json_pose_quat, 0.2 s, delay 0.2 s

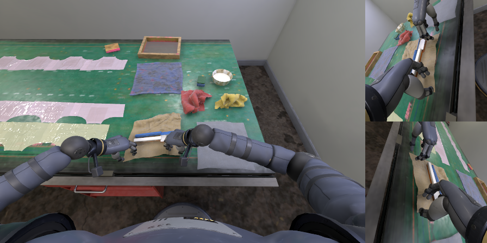R 400 34 884, 0 0 -100, 47 88 0, 33, tips 15 23 124, 24 71 125, 6 71 125, -10 40 66, -22 39 60. L 373 242 884, 0 0 -100, -62 78 0, 33, tips 15 -23 124, 24 -71 125, 6 -71 125, -10 -40 66, -22 -39 60. Base. Head 0 55. Camera 122 0 1504, 57 0 -82, 0 -100 0
{"right": {"position": [0.400, 0.034, 0.884], "rotation": [0.001, -0.242, -0.970, 0.000], "gripper": 0.033, "thumb": [0.015, 0.023, 0.124], "index": [0.024, 0.071, 0.125], "middle": [0.006, 0.071, 0.125], "ring": [-0.010, 0.040, 0.066], "little": [-0.022, 0.039, 0.060]}, "left": {"position": [0.373, 0.242, 0.884], "rotation": [0.001, 0.330, -0.944, 0.000], "gripper": 0.033, "thumb": [0.015, -0.023, 0.124], "index": [0.024, -0.071, 0.125], "middle": [0.006, -0.071, 0.125], "ring": [-0.010, -0.040, 0.066], "little": [-0.022, -0.039, 0.060]}, "base": [0.000, 0.000, 0.000], "head": [0.001, 0.960]}

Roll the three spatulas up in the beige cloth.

{"right": {"position": [0.402, 0.035, 0.874], "gripper": 0.032, "middle": [0.006, 0.070, 0.125], "ring": [-0.010, 0.041, 0.065], "little": [-0.021, 0.039, 0.060]}, "left": {"position": [0.376, 0.241, 0.875], "rotation": [0.001, 0.331, -0.944, 0.000], "ring": [-0.010, -0.041, 0.066], "little": [-0.021, -0.039, 0.060]}}
